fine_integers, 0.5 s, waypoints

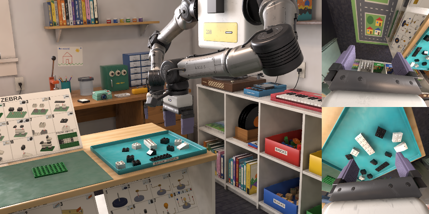R 195 -322 930, 0 0 -100, -87 50 0, 94. L 393 192 1039, 0 0 -100, 0 -100 0, 94. Base. Camera 970 1172 1379, -45 -86 -24, -88 48 -4
19537,-32168,93023,-15720,27168,-13,9400,39273,19183,103928,31413,-2,-3,9400,0,0,0

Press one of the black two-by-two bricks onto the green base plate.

19457,-32158,92951,-15704,27181,-9,9400,39327,19195,103895,31415,-4,-5,9400,56,-2227,778
